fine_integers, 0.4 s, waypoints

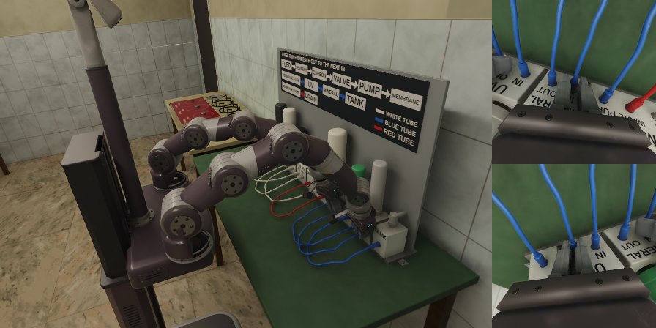R 615 -218 58, 30 19 -93, 0 98 21, 13. L 614 -78 58, 29 -19 -94, 0 98 -20, 18. Base. Camera 39 -866 759, 26 85 -46, 94 -34 -9
61528,-21754,5793,510,28196,2922,1281,61389,-7831,5756,-487,28289,-2903,1757,0,0,0

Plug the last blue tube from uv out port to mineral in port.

61186,-21814,6137,526,28211,2929,3046,61059,-7718,6244,-584,28348,-2954,3001,-58,6,-1
